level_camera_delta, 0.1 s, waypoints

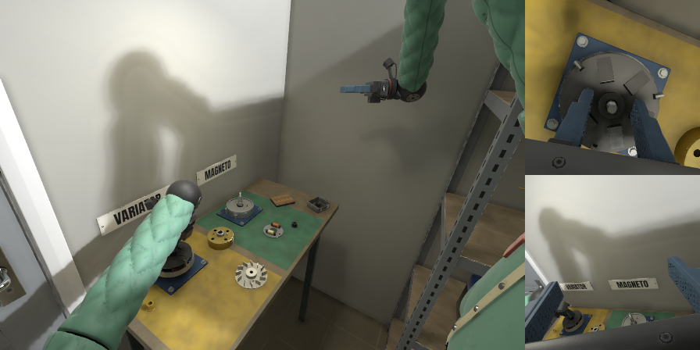R 294 106 902, -99 7 15, 16 14 98, 110. L -254 535 576, -32 94 14, 43 1 90, 40. Base. Camera 624, 2 44 90, 100 -4 0

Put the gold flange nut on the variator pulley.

R500500500500500500500 L500477493503491497500 B499500500
